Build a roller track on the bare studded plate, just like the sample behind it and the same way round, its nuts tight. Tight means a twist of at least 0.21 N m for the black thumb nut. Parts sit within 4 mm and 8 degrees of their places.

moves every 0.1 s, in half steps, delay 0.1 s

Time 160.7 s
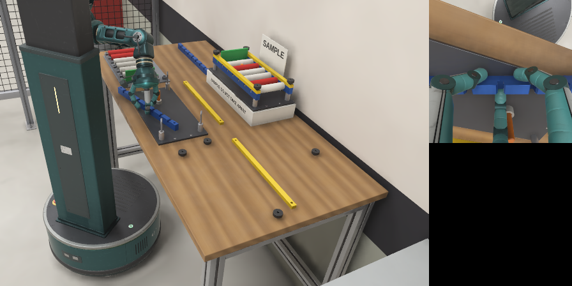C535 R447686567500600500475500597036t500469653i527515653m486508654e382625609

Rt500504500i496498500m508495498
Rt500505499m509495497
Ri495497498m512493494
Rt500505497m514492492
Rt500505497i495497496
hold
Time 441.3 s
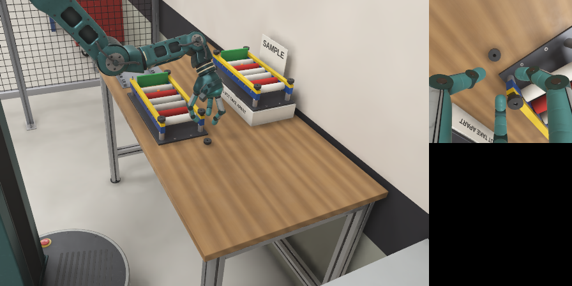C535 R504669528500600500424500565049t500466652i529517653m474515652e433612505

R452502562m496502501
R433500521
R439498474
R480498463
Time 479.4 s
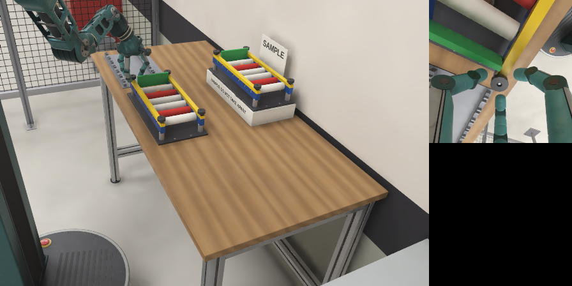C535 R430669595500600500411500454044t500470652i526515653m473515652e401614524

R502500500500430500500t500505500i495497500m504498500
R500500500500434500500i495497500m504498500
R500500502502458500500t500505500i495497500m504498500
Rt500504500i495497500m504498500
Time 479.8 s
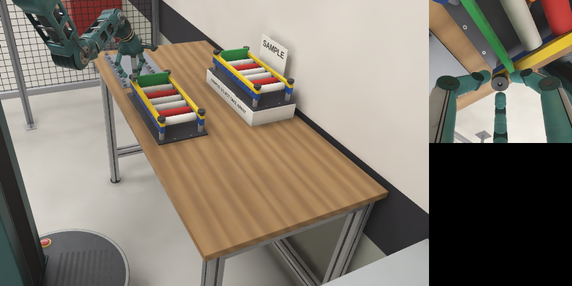C535 R430669595501600500443500418034t500475652i521512653m477513652e402617518

Rt500504500i495497500m504498500
R500500498500502502500t500505500i495497500m504498500
Rt500502500i499500499m504498500
R500500500500504500500t500499500m504498500
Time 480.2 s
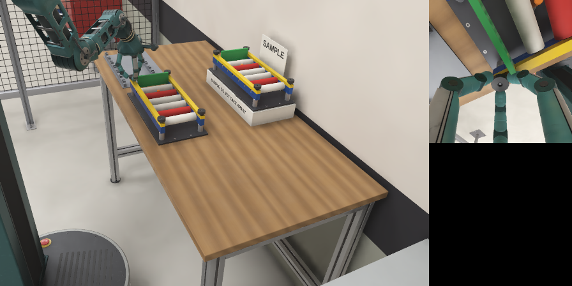C535 R430669595500600501445501416026t500479653i517510654m481511653e402617517

Rt500506497i491495496m506497497
R500500500500506500500t500514493i481489490m516491491
R500500500500526500500t500519491i476486486m520488487
R500500500500546500500t500518492i478487487m520489488
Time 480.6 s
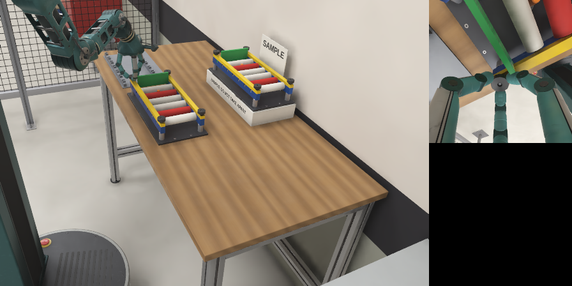C535 R430669595500600500441500419023t500480652i516509652m483510652e402617517

R500498500500556500500t500518491i477487486m521488487
R500498500500560500500t500520490i475485484m523486485
R500498500500560500500t500522489i472484481m526485483
R500498500500560500500t500523488i471483480m527484482
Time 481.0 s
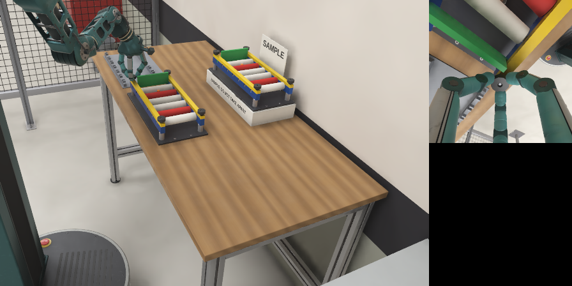C535 R430669595500600500413500450021t500481652i516509652m483510652e401616521

R500498500500560500500
R500498500500556500500
R500498500500534500500
R500498500500514500500
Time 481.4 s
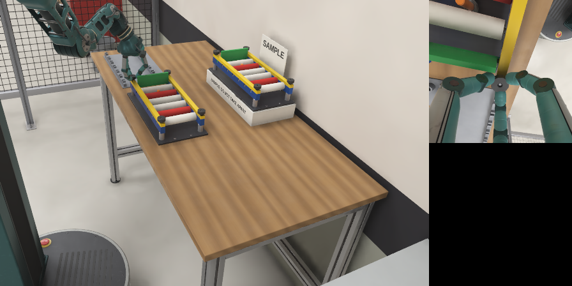C535 R430669595500600500401500488021t500481652i515509652m483510652e401612527

hold
hold
hold
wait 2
R498498502
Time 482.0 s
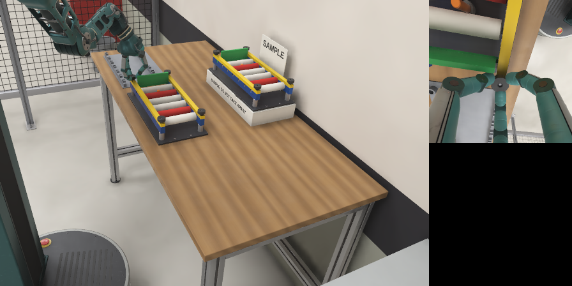C535 R430669595500600500400500491021t500481652i515509652m483510652e401611528

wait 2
Rt500517492i478487487m521488487
Rt500506498i492495497m508496497
Rt500499500i501500500m499500500
Rt500499500
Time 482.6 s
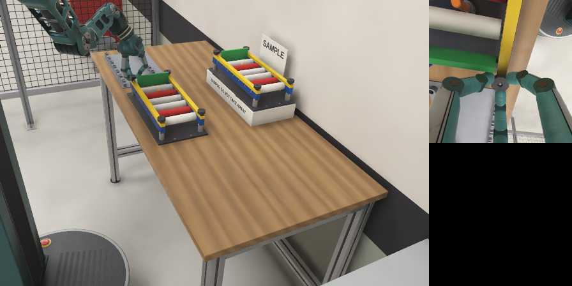C535 R430669595500600500400500491022t500480652i516509653m483510652e401611529

Rt500499499i501501499m498501499
Rt500498499i501500499m498501500
Rt500497499i502501499m497502500
Rm498501500
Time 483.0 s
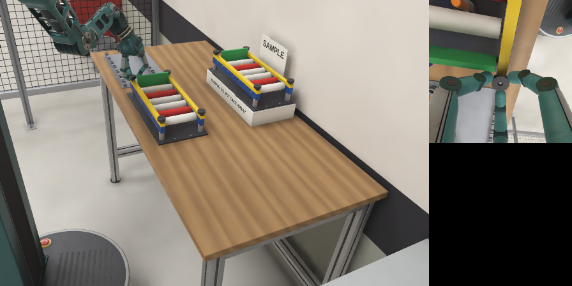C535 R430669596500600501400500491027t500478652i519511653m481511652e401611529

Rt500499500
Ri502501500
R502500500500494500500t500500501m499501501
R500500500500466500500t500499501
R500500498498436500500
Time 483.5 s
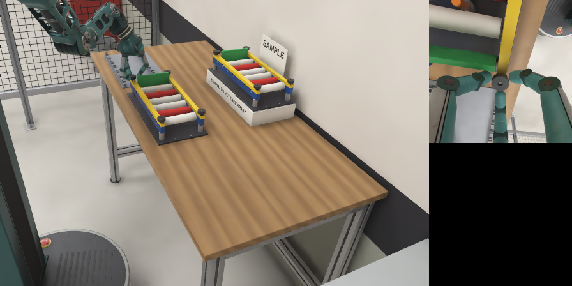C535 R430669596500600500401500490031t500476652i521512652m479512652e401611529

R500500498500422500500
R502500498502420500500
R502500498500418500500
R502500500500424500500
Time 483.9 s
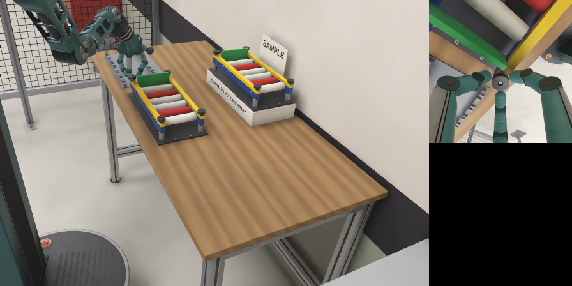C535 R430669595500600500419500441033t500475652i521512652m478512653e401616521

R502498502502452500500
hold
R500500500
hold
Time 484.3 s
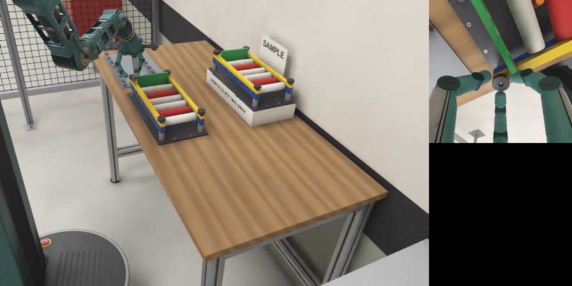C535 R430669596500600500446500416033t500475652i521512652m478512653e403617517

hold
hold
hold
R500502498
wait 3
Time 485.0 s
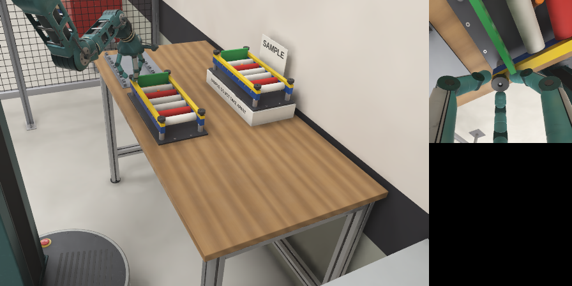C535 R430669595500600500446500416033t500475652i521512652m478512653e403617517

Rt500505500i496498500m505497500
hold
R500500500500502500500t500505500
Rt500501500i496498500m505497500
R500500500500502500500i499500500m502499499
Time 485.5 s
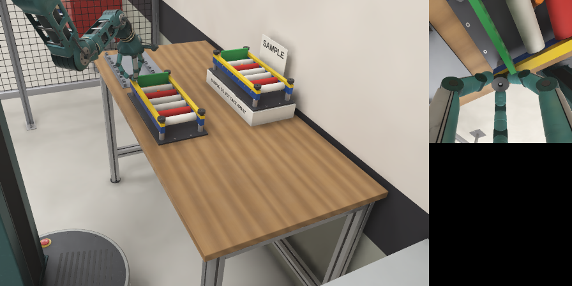C535 R430669595500600500445500416026t500479653i518511652m482510653e402617517

Rt500509496i489494495m512493494
R500500500500502500500t500519491i479488487m522487486
R500500500500506500500t500525486i472484480m529483479
R500500500500526500500t500523487i473484481m528484480
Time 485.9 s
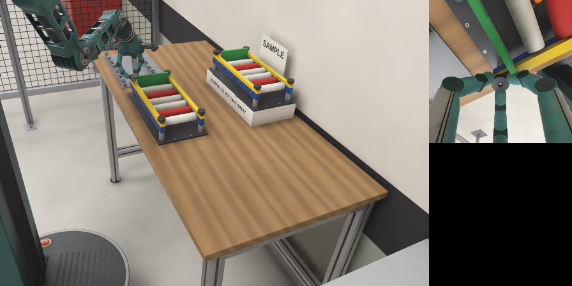C535 R430669595500600500444500417022t500481652i517510652m484509652e402617517

R500498500500548500500
R500498500500558500500t500522488
R500498500500560500500
R500498500500560500500
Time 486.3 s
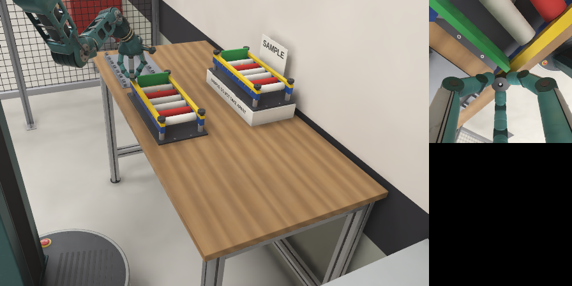C535 R430669596500600500420500440021t500481652i516510651m484509652e401616520

R500498500500560498500
R500498500500562498500
R500498498500558500500
R500498498500536500500
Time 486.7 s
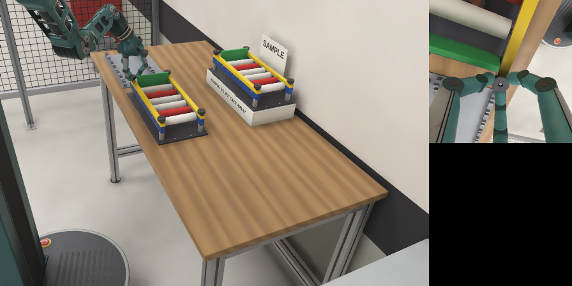C535 R430669596501600500402501480021t500481652i516509651m484509652e401613526

hold
hold
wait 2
Rt500512495i486492493m515491492
R500496498t500499500i499500500m501500500
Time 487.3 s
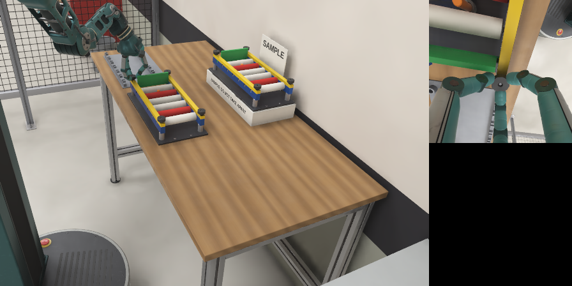C535 R430669596501600500401501489021t500481652i516509651m484509652e401611528

R500494498500504500500i501500500m499500500
R500492500t500499500i501501500m499501500
R500474500500500500500t500499499i502501499m499501499
R500454498500492500500t500498499i502501499m499501499
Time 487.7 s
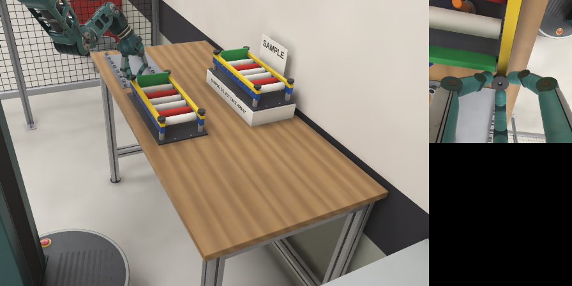C535 R430668595501600500400501491026t500478652i518510652m482511653e401611529

R496444491500470500500t500491500i508504500m492505500
R491440479500446500500t500486501i512507501m487507501
R489448466498432500500t500482501i516509501m484509501
R486460454498436500500t500481500i517510501m483510500
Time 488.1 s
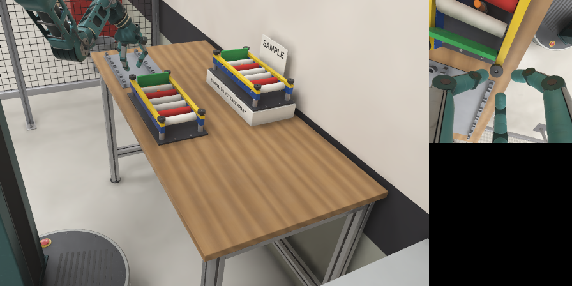C535 R429656593501600501407501464045t500468652i526515652m474515653e400614524

R485470448500484500500t500481500i518510500m483510500
R485476448500536500500t500482500i517510500m483510500
R485482458500566500500t500482500i517510500m483510500
R488488472500570500500t500482500i517510500m483510500
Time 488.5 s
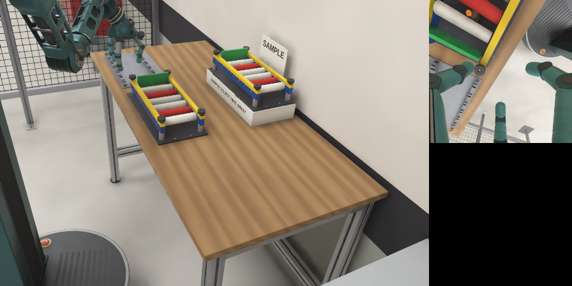C535 R426649582501600501407501462091t500445653i546527653m454527653e399619516

R495492487500548500500t500484500i517510500m483510499
R499498496t500483500i517510499m484509499
Rt500487500i514508499m486508499
hold
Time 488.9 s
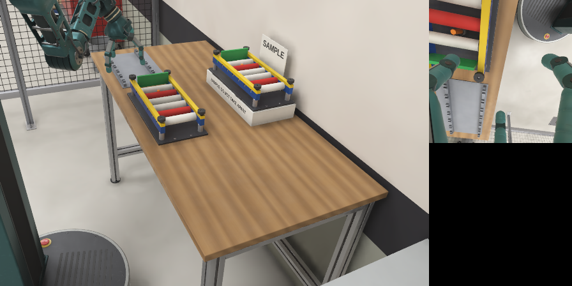C535 R424648579501600501401501489137t500423653i567539653m434538653e398618517

Rt500494500i504502500
Rt500495499
Rt500498500
hold
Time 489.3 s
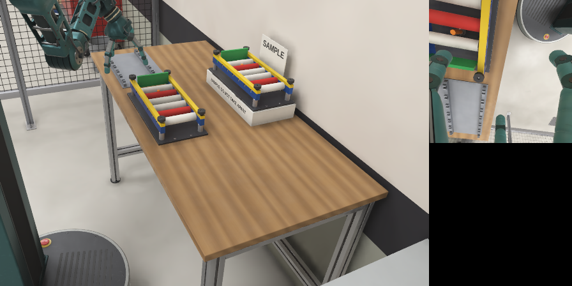C535 R424648579501600500401501489148t500415652i573542652m427542652e398618517

hold
hold
hold
hold
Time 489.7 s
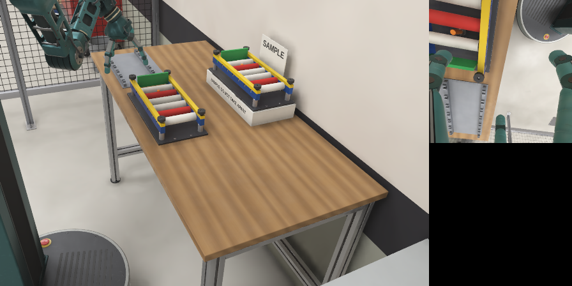C535 R424648579501600500401501489148t500416653i573542652m427542652e398618517

hold
hold
hold
hold
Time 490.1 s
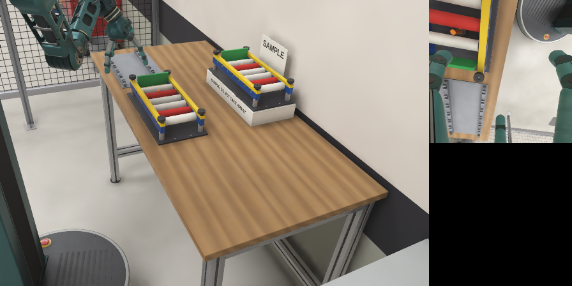C535 R424648579501600500401501489148t500416653i573542652m427542652e398618517

done
